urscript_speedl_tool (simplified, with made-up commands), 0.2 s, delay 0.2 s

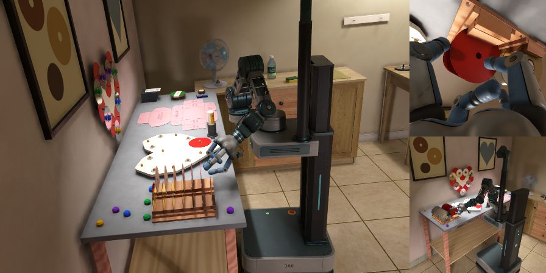R -52 692 1238, -78 54 -32, 7 -44 -89, 130, tips 0 -75 158, 29 0 157, 0 75 157, 23 0 98. Base. Camera 793, -4 41 91, 100 9 0

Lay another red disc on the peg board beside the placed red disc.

speedl(in_tool([0.003, -0.023, 0.069, -0.05, -0.02, 0.07]), a=5)
rq_move(48)
set_thumb([0.000, 0.000, 0.000])
set_index([0.000, 0.000, 0.000])
set_middle([0.000, 0.000, 0.000])
set_ring([0.000, 0.000, 0.000])
set_base([0.000, 0.000, 0.00])
